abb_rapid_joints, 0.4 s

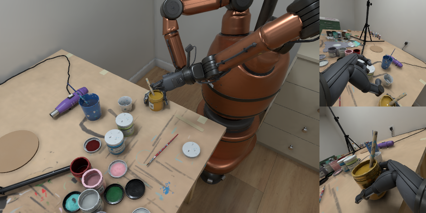R joints 2 88 11 106 -19 -76 44, 482 118 36, 35 89 -29, 93 -36 0, 81, tips 13 -11 103, 17 89 104, 3 89 106, -10 90 102. L joints 57 31 41 136 -17 -33 33, 488 198 235, 45 -71 -54, -83 -56 4, 29, tips 13 -11 91, 13 -68 92, 5 -37 62, -8 -34 55. Torso joints 149. Camera 599 828 784, -13 -67 -74, -98 19 0
T_ROB_R: MoveAbsJ [1.7,88.0,10.9,106.2,-19.3,-76.1,44.4], vmax, fine, tool0;
T_ROB_R: g_MoveTo 80.6;
T_ROB_R: Set_thumb [13.2,-11.2,102.8];
T_ROB_R: Set_index [17.3,89.1,104.1];
T_ROB_R: Set_middle [3.0,89.1,105.5];
T_ROB_R: Set_ring [-10.4,89.8,102.1];
T_ROB_L: MoveAbsJ [56.8,30.8,41.0,135.5,-16.7,-33.4,32.6], vmax, fine, tool0;
T_ROB_L: g_MoveTo 29.1;
T_ROB_L: Set_thumb [13.0,-10.6,90.8];
T_ROB_L: Set_index [13.1,-68.0,91.5];
T_ROB_L: Set_middle [5.4,-36.7,62.0];
T_ROB_L: Set_ring [-8.5,-33.7,55.3];
Set_torso [148.5];

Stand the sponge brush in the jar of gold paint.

T_ROB_R: MoveAbsJ [2.3,87.5,10.5,107.1,-20.0,-76.6,44.5], vmax, fine, tool0;
T_ROB_R: Set_thumb [13.5,-11.7,102.9];
T_ROB_R: Set_index [17.2,89.2,104.6];
T_ROB_R: Set_middle [3.1,89.3,105.5];
T_ROB_R: Set_ring [-10.9,89.0,102.1];
T_ROB_L: g_MoveTo 29.4;
T_ROB_L: Set_thumb [13.1,-10.6,90.7];
T_ROB_L: Set_index [12.5,-67.8,91.5];
T_ROB_L: Set_middle [5.4,-37.1,61.6];
T_ROB_L: Set_ring [-8.5,-33.7,55.4];
